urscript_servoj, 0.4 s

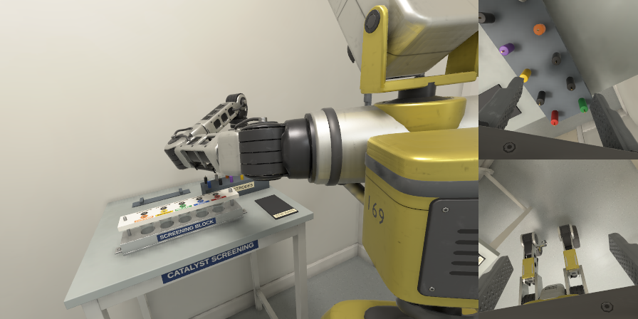R joints 136 33 -105 97 -51 97 -119, 384 -126 279, 0 0 -100, 0 -100 0, 110. L joints 77 56 -56 90 -98 113 111, 466 342 126, -1 0 -100, 98 -17 -1, 77. Torso joints 350. Base. Camera -318 195 346, 94 19 -27, 17 -98 -11
servoj([2.3781, 0.5735, -1.8292, 1.6894, -0.8876, 1.7000, -2.0694]) # right
rq_move(0) # right
servoj([1.3450, 0.9775, -0.9768, 1.5776, -1.7036, 1.9809, 1.9313]) # left
rq_move(77) # left
set_torso([0.350])
set_base([0.000, 0.000, 0.0000])

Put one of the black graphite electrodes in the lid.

servoj([2.3769, 0.5749, -1.8297, 1.6914, -0.8881, 1.6983, -2.0693]) # right
servoj([1.3992, 0.9492, -1.1092, 1.5187, -1.6963, 1.8806, 1.8705]) # left
set_torso([0.351])
